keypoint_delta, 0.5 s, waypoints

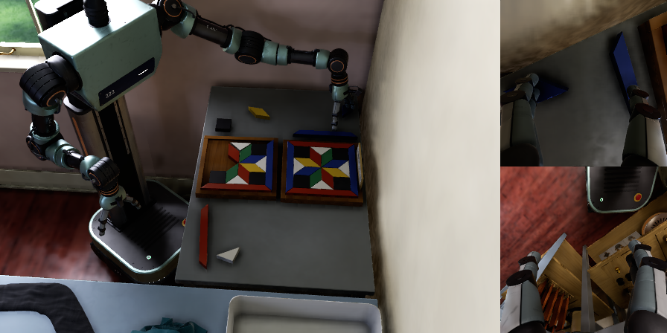R -450 1412 1005, 0 100 0, 64 0 77, 126, tips 0 -75 146, 12 74 147, -12 74 147. L 338 1364 1438, 17 97 -16, -51 -5 -86, 126, tips 0 75 145, 12 -74 147, -12 -76 146. Base. Camera 1402, -1 75 66, 100 1 0

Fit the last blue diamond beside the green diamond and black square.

R500500501 L461502505499500500499501500t500499500i500501500m500503502 B500500500
